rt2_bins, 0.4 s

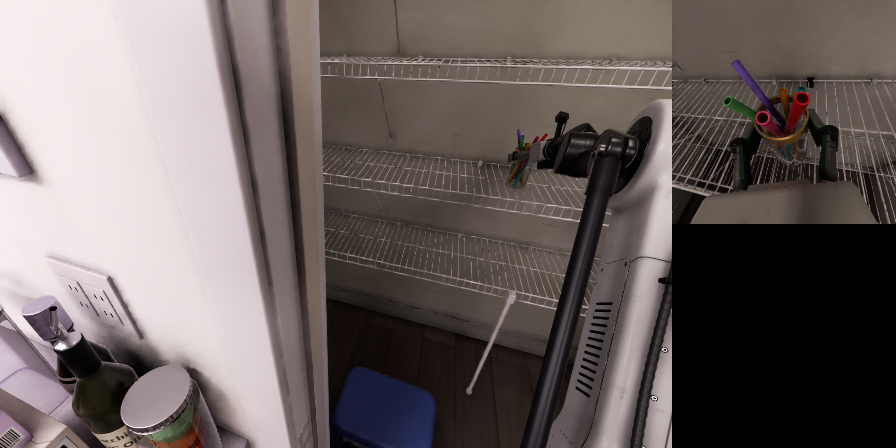R 840 -608 235, 85 -26 -45, -29 -96 1, 63. Base. Head -12 32. Camera 68 181 557, 83 -18 -53, -21 -98 0

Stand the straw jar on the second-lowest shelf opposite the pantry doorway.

0 127 128 122 128 128 128 146 128 128 128 128 128
